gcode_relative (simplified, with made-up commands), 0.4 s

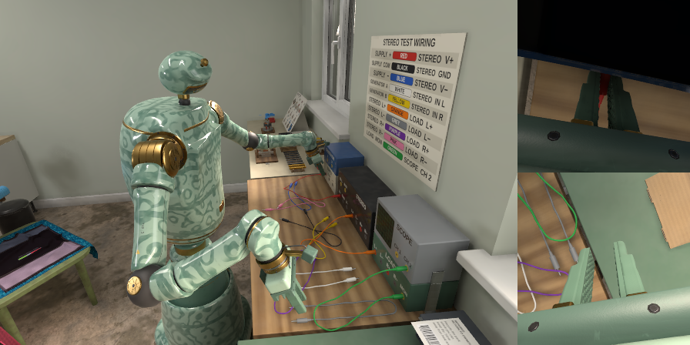R 449 -432 158, 41 1 -91, 0 -100 -1, 23. L 552 534 45, 38 8 -92, 19 -98 -1, 10. Base. Camera 461 -935 707, -15 90 -41, 99 14 -7

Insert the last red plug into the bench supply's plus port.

T1 G91 G1 X-24.1 Y21.9 Z-12.0 A0.0 B0.0 C11.8 S22.6
T2 G91 G1 X-0.9 Y-0.4 Z1.6 A0.0 B0.0 C0.0 S23.2
